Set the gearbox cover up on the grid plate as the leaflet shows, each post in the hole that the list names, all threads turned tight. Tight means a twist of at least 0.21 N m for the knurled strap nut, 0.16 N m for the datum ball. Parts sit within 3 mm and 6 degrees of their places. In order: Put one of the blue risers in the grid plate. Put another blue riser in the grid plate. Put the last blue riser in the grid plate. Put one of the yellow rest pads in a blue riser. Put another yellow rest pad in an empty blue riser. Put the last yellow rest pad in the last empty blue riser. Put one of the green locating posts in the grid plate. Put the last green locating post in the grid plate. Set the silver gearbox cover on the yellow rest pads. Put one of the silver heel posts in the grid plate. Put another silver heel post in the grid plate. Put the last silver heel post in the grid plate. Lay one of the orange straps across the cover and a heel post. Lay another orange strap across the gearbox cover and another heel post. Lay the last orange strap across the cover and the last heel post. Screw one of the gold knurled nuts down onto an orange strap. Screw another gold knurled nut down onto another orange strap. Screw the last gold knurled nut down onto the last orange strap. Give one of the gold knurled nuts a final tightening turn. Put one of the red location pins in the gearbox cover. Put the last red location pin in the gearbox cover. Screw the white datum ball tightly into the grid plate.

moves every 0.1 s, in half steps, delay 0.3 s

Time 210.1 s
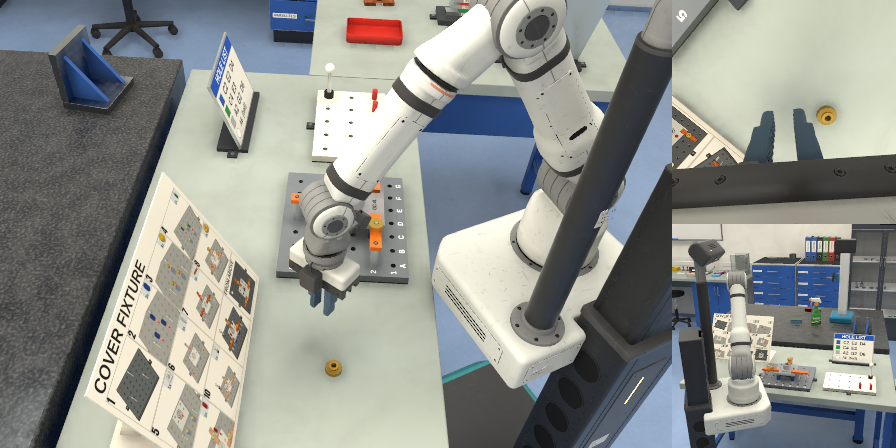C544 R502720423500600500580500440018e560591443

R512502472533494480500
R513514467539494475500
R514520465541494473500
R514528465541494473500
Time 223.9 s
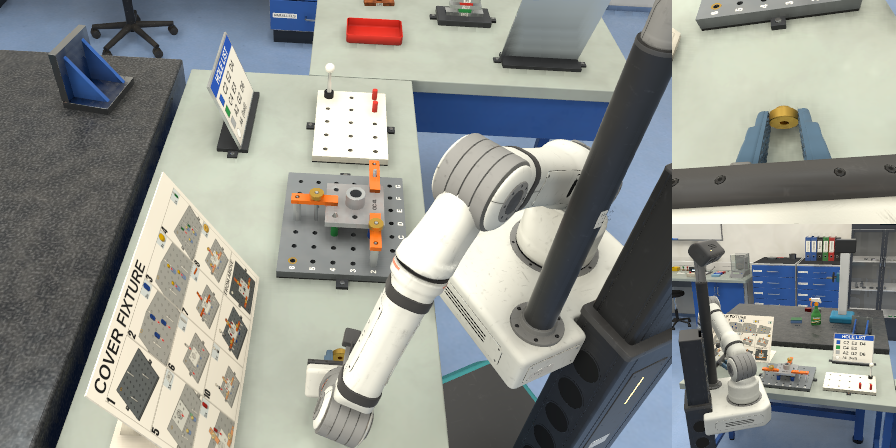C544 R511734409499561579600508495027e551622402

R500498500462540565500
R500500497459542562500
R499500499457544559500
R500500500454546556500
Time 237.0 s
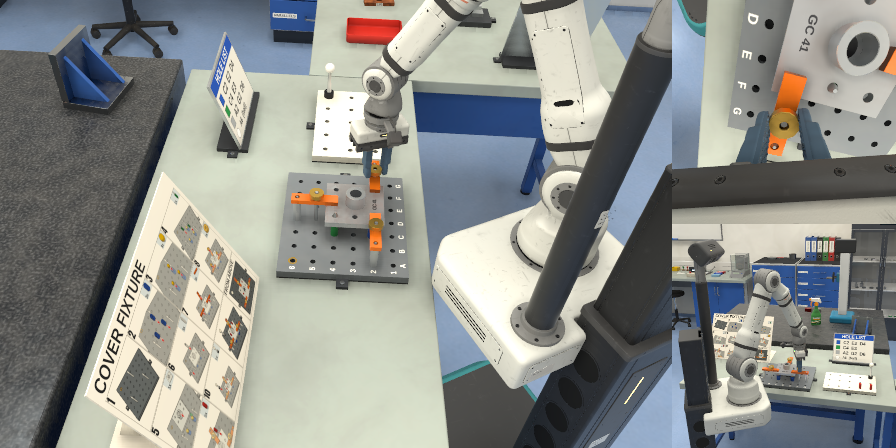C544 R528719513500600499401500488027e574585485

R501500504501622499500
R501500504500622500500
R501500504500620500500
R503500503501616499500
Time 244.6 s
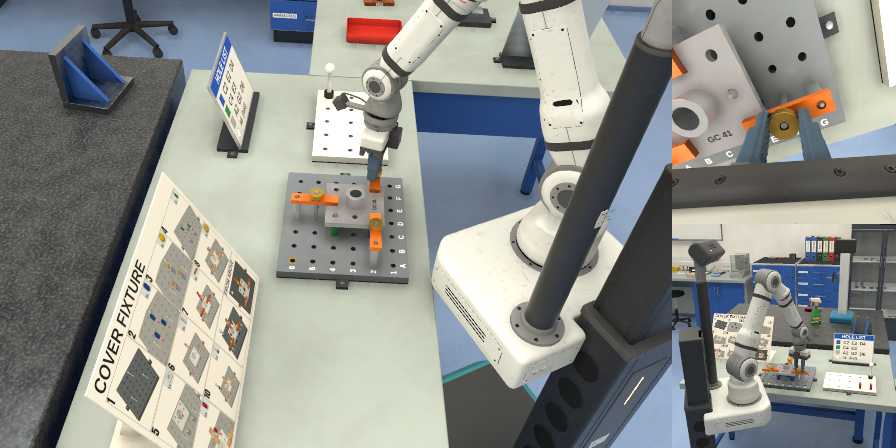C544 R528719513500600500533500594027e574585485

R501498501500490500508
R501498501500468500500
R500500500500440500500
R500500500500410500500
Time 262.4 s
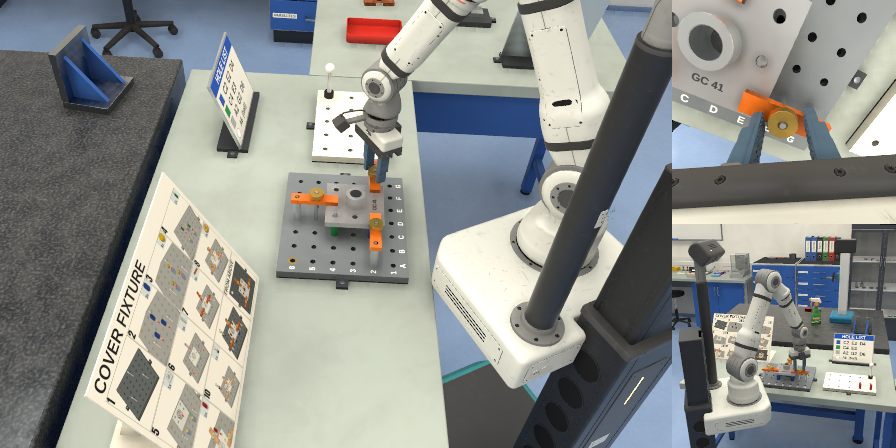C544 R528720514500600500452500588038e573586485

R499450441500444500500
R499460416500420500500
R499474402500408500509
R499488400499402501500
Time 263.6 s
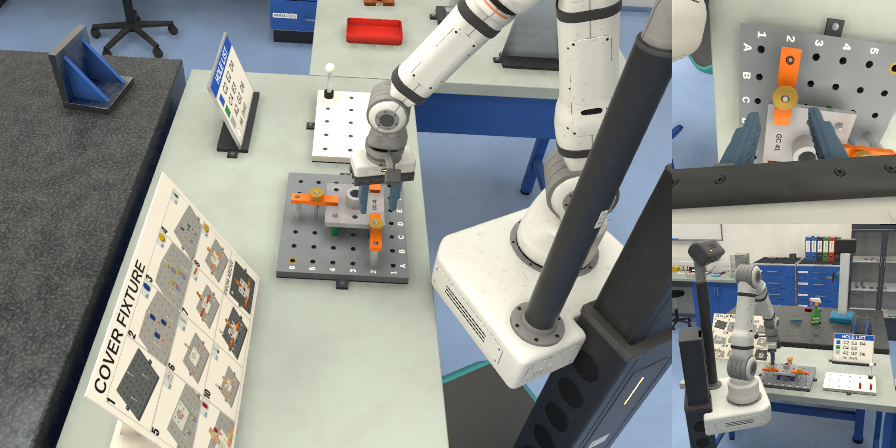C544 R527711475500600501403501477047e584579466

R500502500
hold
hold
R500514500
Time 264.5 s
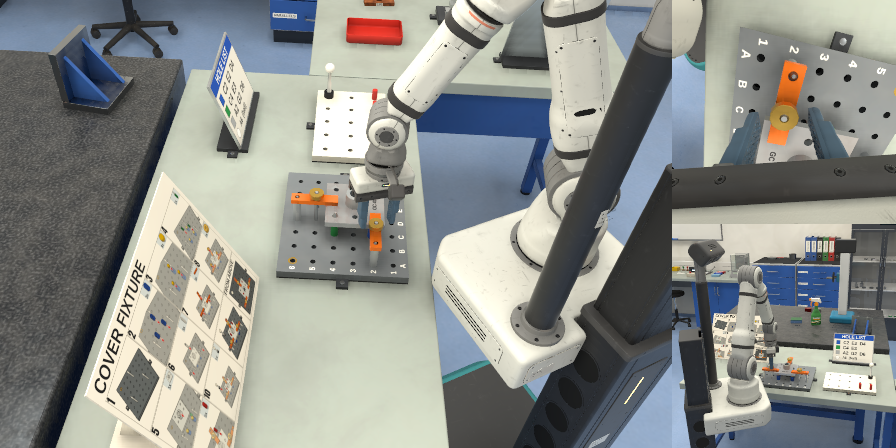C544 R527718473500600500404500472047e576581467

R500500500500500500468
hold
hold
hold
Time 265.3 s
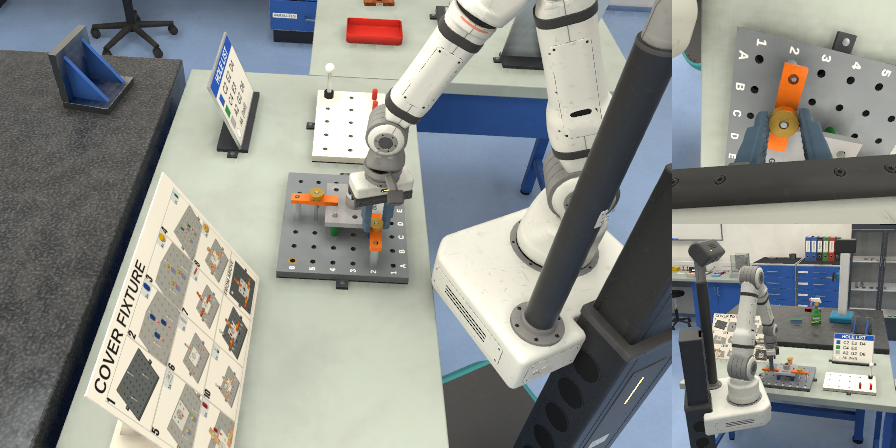C544 R527720473500600500404500472029e575582467

R500500500500514500500
R500500500500524500500
R500500500500528500500
R500498500500526500500
R500498500500522500500
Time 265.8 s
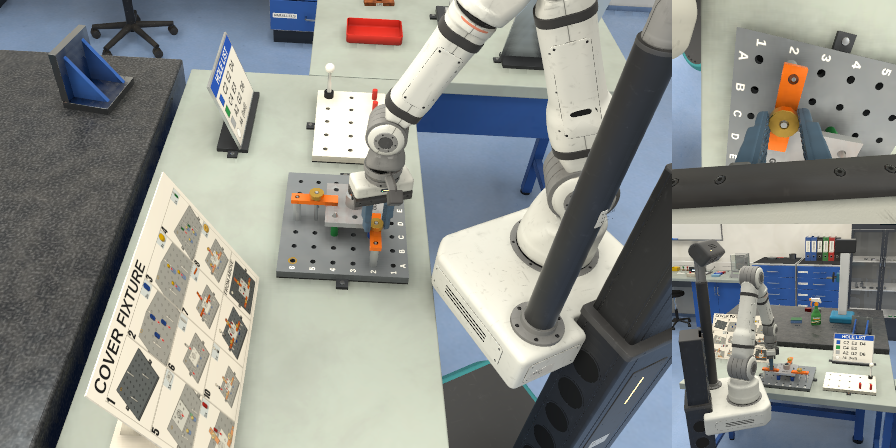C544 R527720473500600500403500477028e575582467

R500498500500516500500
R500498500500510500500
hold
hold
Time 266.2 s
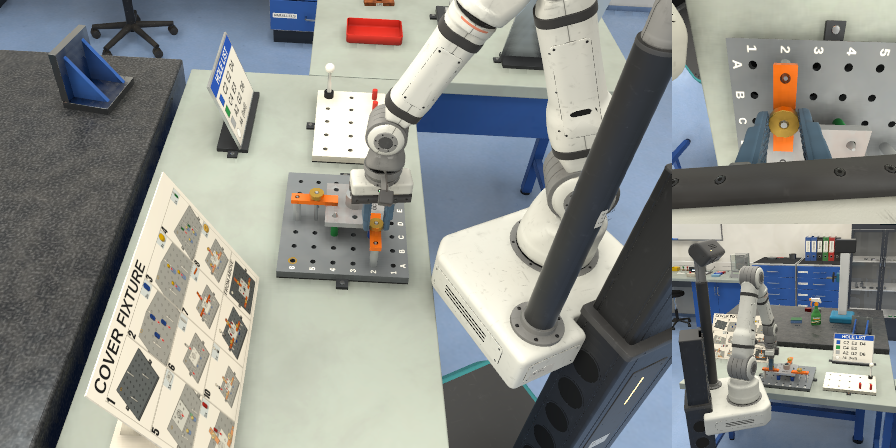C544 R527720473500600500400500492028e575582467

hold
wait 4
R500496500500516500500
R500496500500530500500
R500496500500534500500
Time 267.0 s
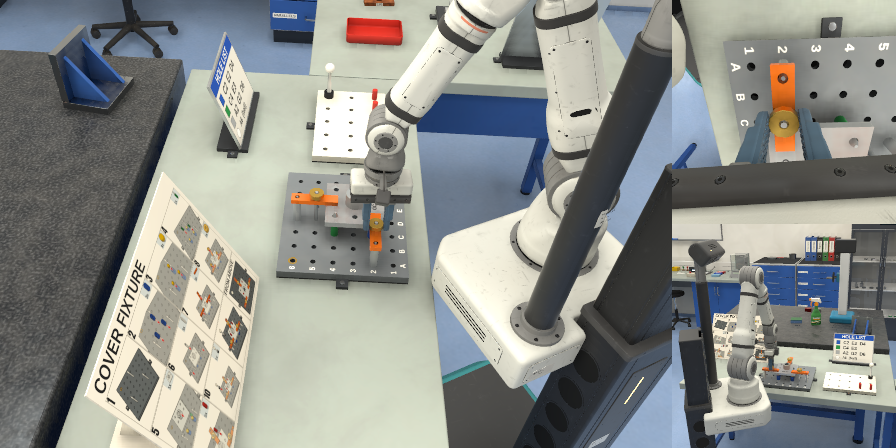C544 R527720473500600500400500496028e575582467

R500496500500530500500
R500496500500526500500
R500496500500520500500
R500498500500512500500
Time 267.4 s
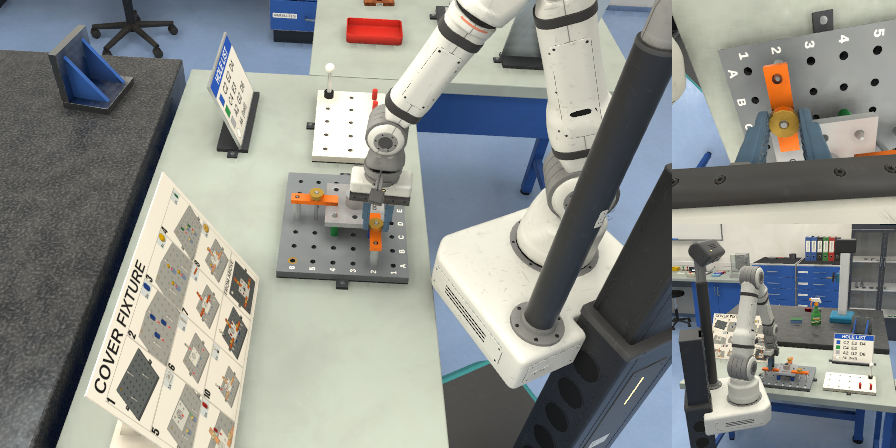C544 R527720473500600500401500514028e575582467

hold
hold
R500498500500502500510
hold
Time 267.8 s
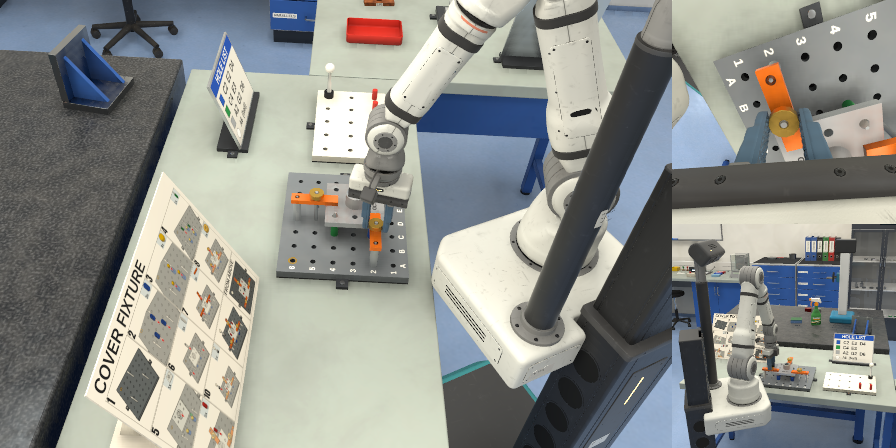C544 R527720473500600500403500525029e575582467

hold
R500500500500502500500
R500496500
R501480501
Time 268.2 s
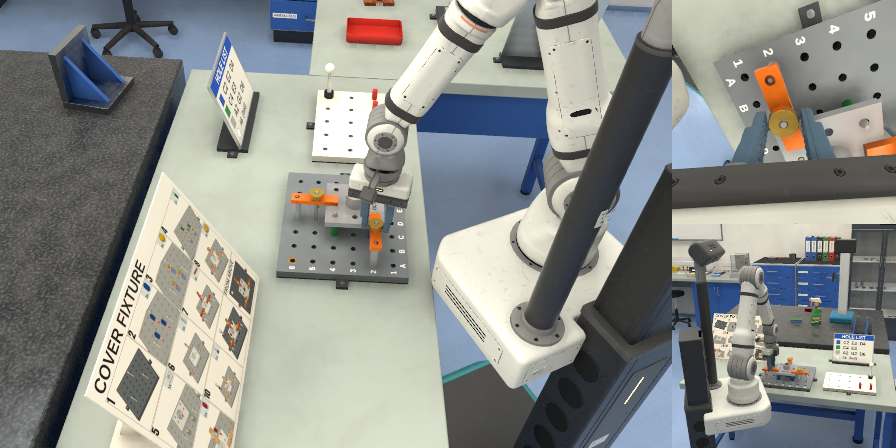C544 R527719473500600500403500526039e575582467

R501466510500496500500
R503466541500482500500
R501474575500468500500
R503484606500456500500
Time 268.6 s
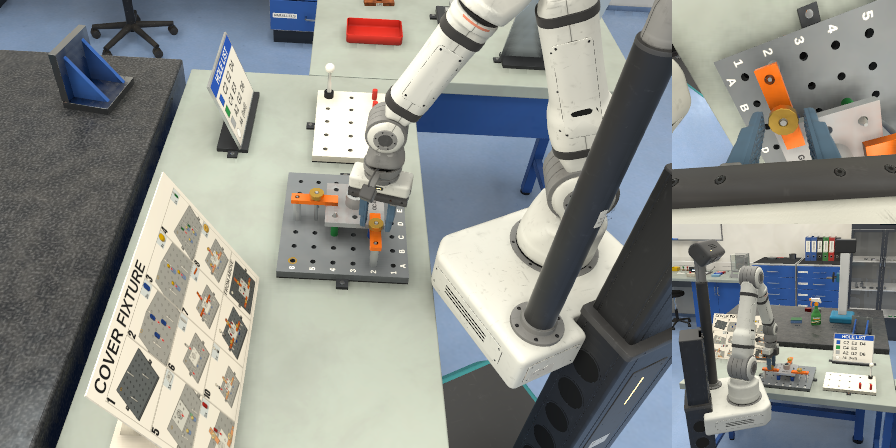C544 R527718473500600500404500526039e577581467

R505490623500448500487
R505498632501444499500
R505502635501442499500
R505506635503442500500
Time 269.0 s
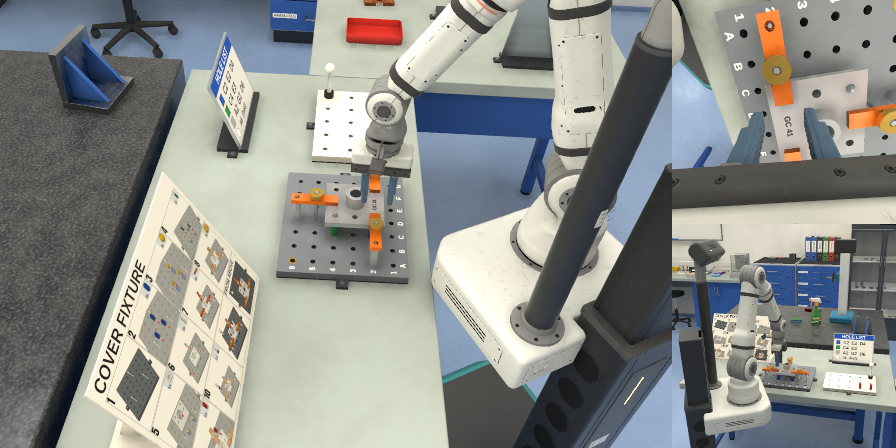C544 R528712488500600499400500505039e582580471

R505508635503444500500
R505510635501444499500
R505512635501442499500
R505514635501442501500
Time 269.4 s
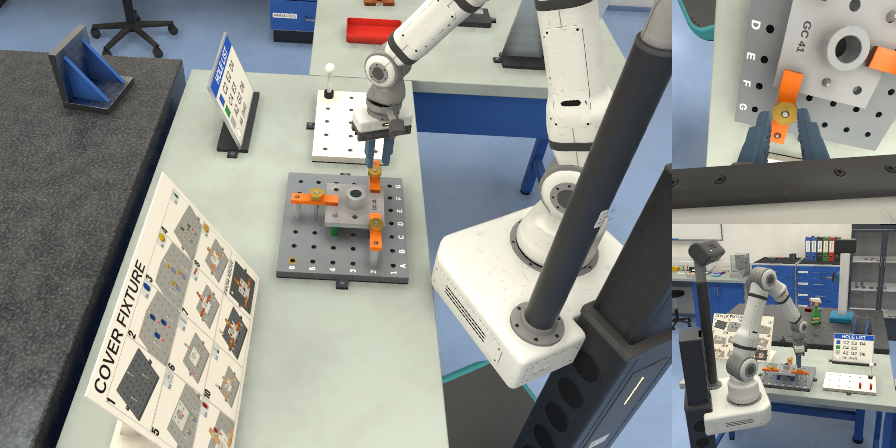C544 R529712516500600499407500464026e579583483

R505516632501444501500
R505518632501444499500
R504520633501444499500
R504522633503444500500
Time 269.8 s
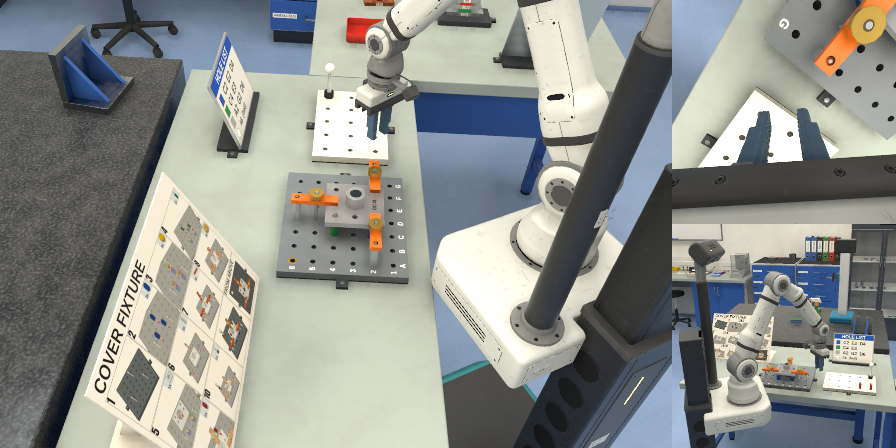C544 R530714544500600499429499430026e576589498

R505524629503444500500
R504528619501450499500
R503532603500456500500
R502532572501468501500
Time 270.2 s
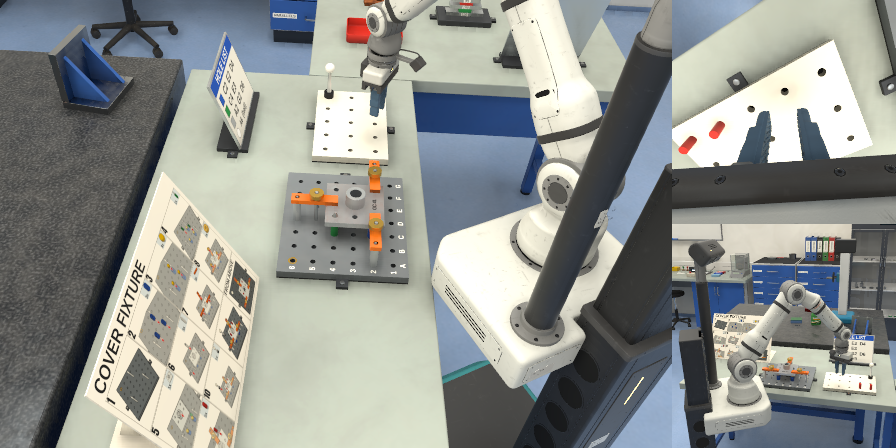C544 R531718576500600500468500405026e573603519

R501530543503482500500
R499522517503492500500
R498516504
hold
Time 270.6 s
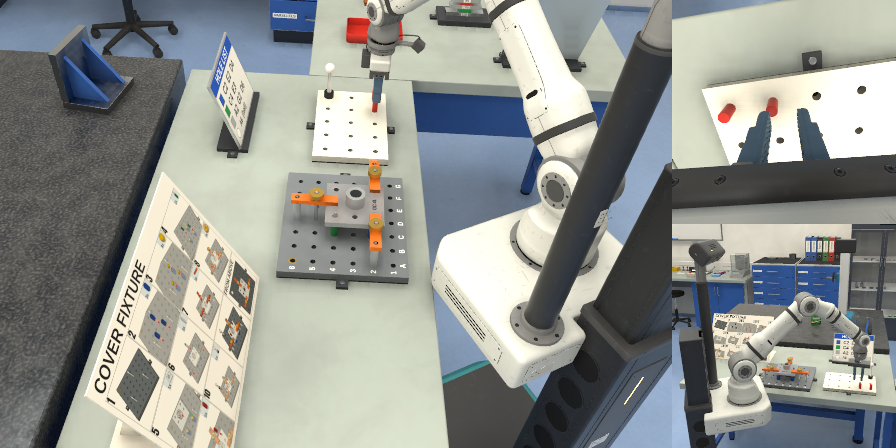C544 R532725595500600499496499400026e571614530

hold
hold
R500512500
R500524500
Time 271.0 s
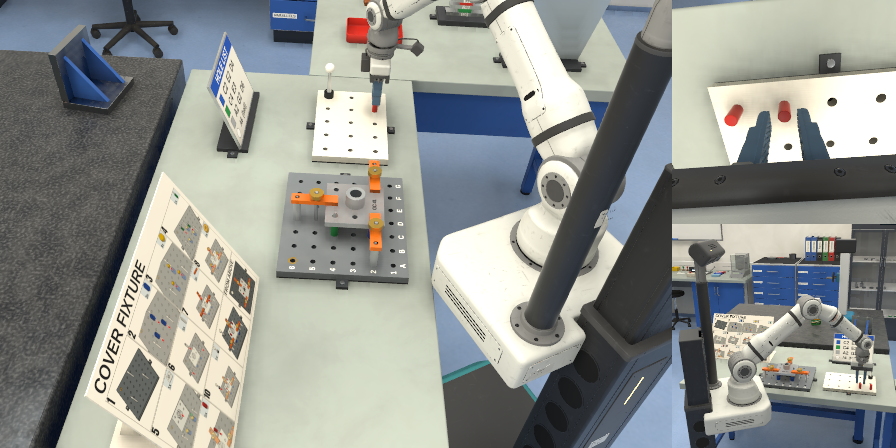C544 R532728596500600500498500400026e571615531

R500528500
R500522500
R500516500
R500510500
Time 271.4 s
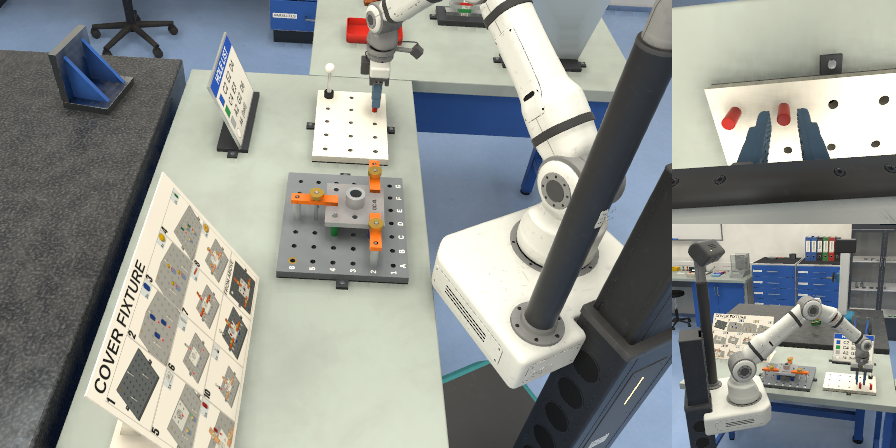C544 R532731596500600500498500400026e570617532

R500504500
hold
R501500499500500500481
hold
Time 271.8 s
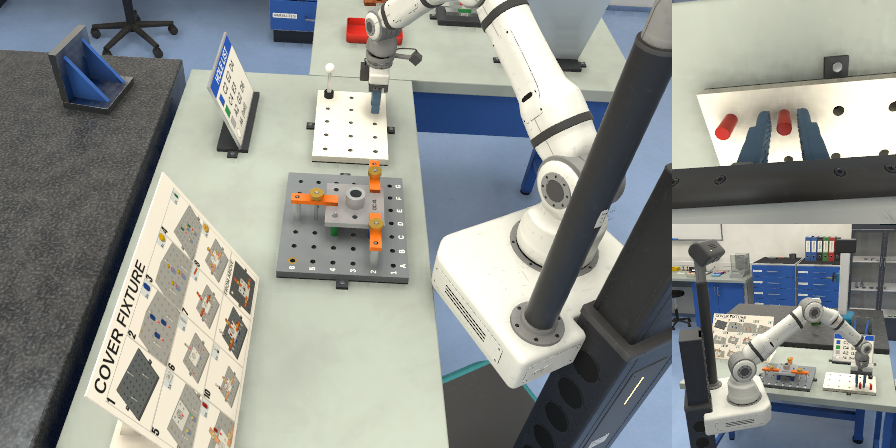C544 R532734596500600500498500400026e570618533

R500498500
hold
hold
hold
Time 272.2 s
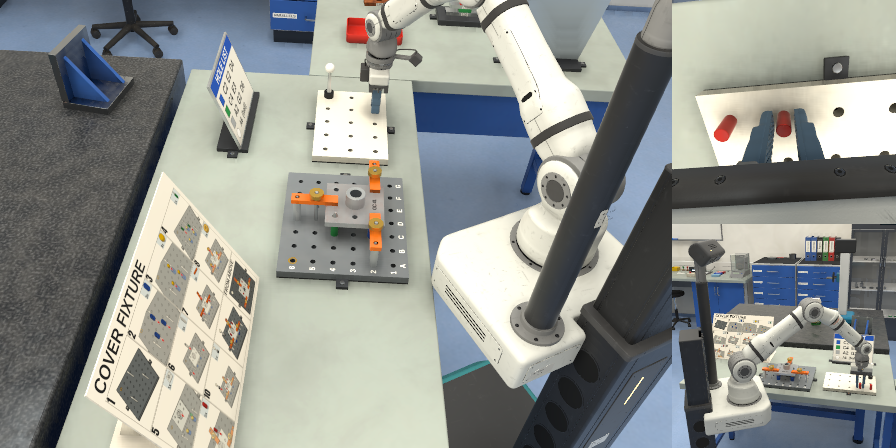C544 R532734596500600500498500400015e570618533

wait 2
R500486500
R500472500
R500460500
R500456494500502500500
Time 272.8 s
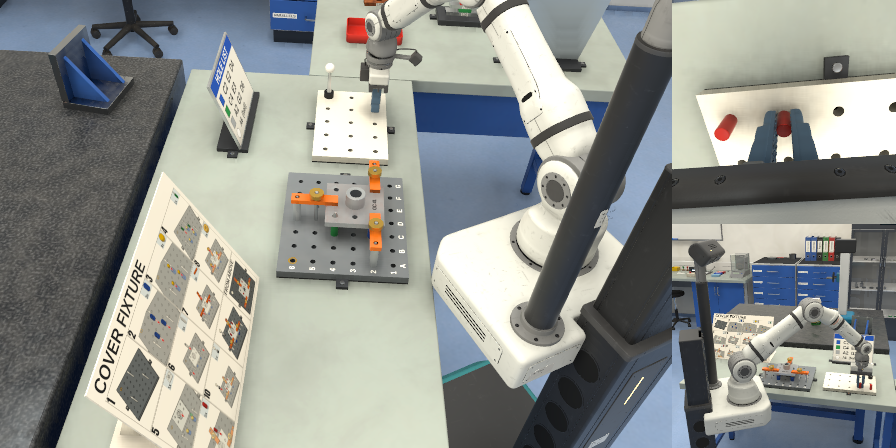C544 R532733596500600500498500400013e570618533

R497452473500510500500
R494450440499520499500
R488450408500530500500
R484456386500536500500
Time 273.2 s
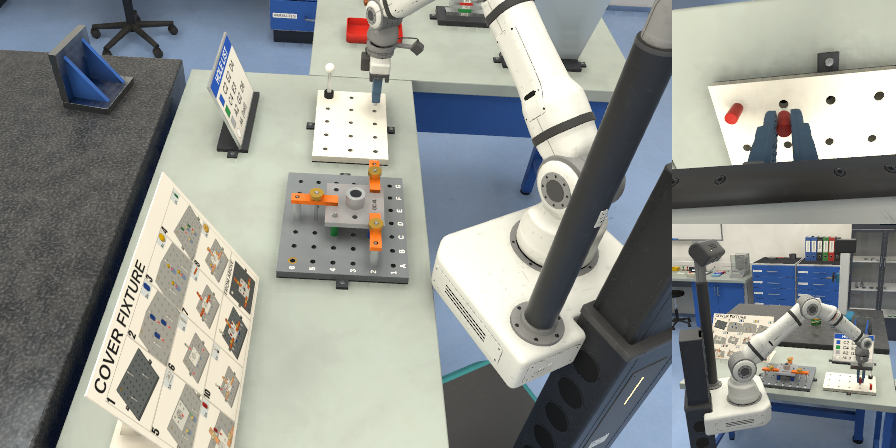C544 R532724594500600500495500400013e571612529

R485462375500540500500
R485466372497542500500
R485470372497542500500
R485474372497544500500
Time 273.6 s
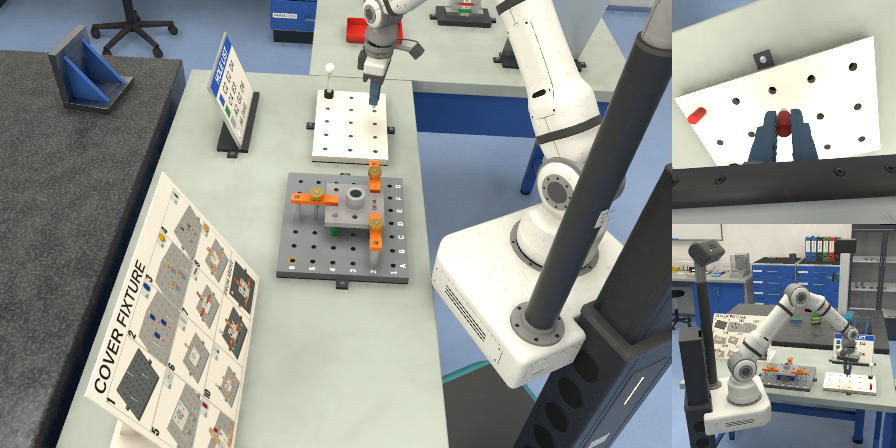C544 R529715571500600501470501405013e573598513

R484476371500544500500
R484478371500542500500
R484482371499542501500
R482486369497544500500
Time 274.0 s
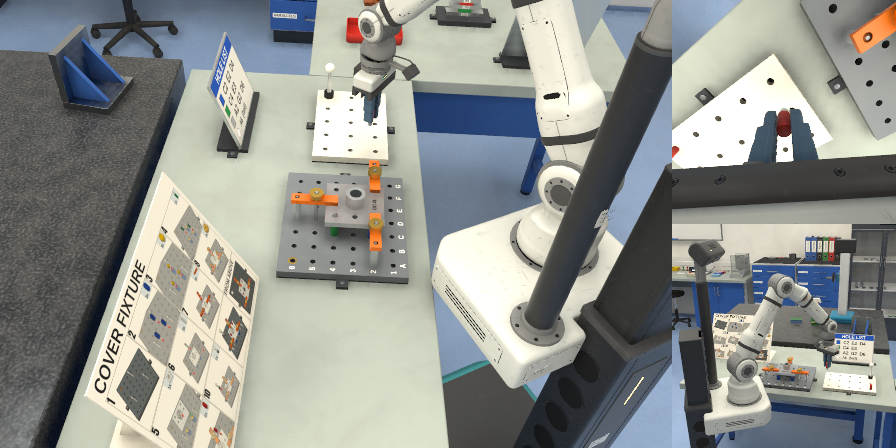C544 R525709544500600501441501419013e575588496

R482488369497544500500
R482492369499544501500
R482500369499544501500
R484508371497542500500
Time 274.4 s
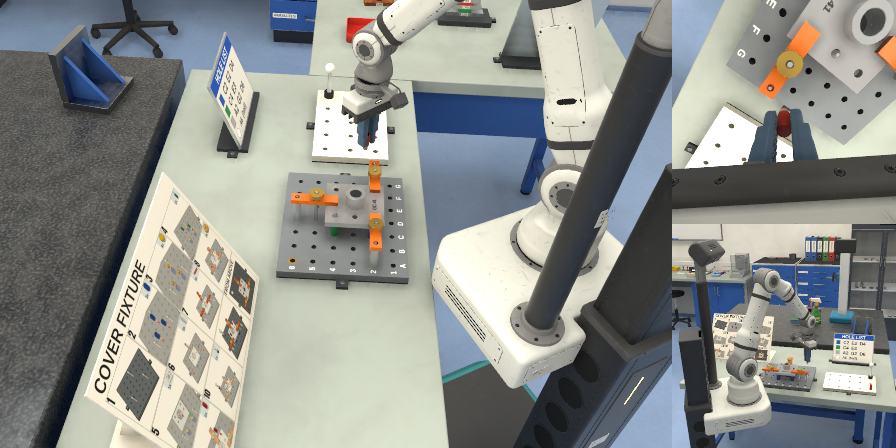C544 R522706516500600500419500442013e579583482

R484522389499536499500
R488534413500530500500
R493542449499518501500
R497542479
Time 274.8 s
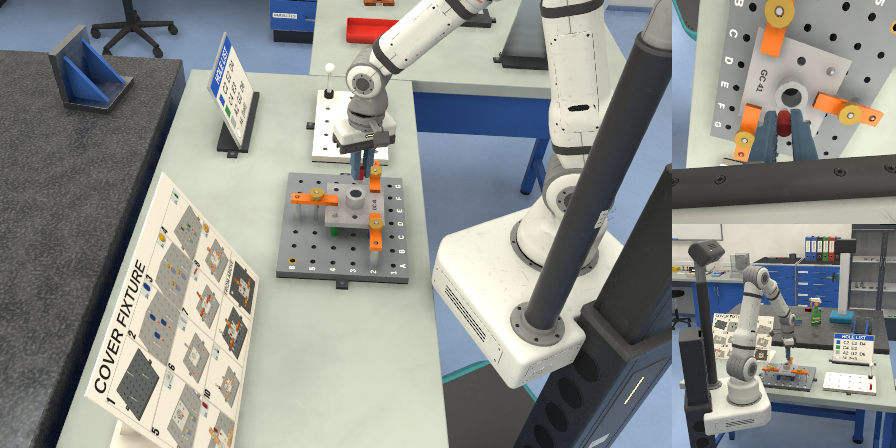C544 R518708490500600501405501469013e579581472

R499532496
R497518500
R499506501500500500500
R500502500
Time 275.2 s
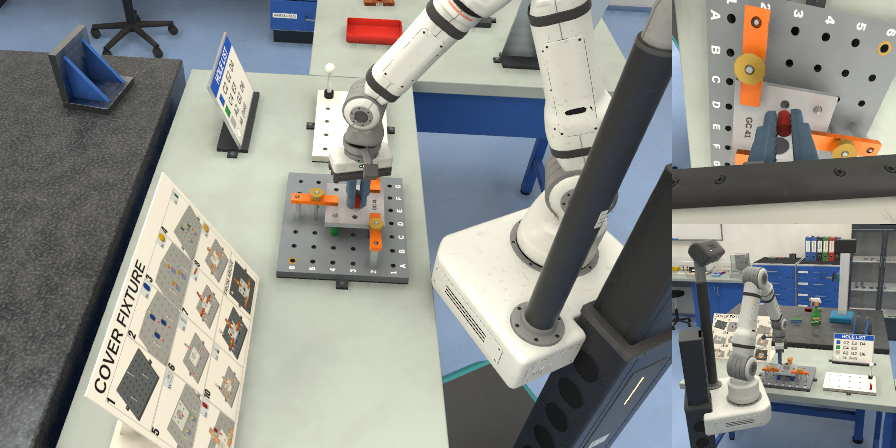C544 R518716483500600500403500476013e572583471

hold
hold
hold
hold
R500500500
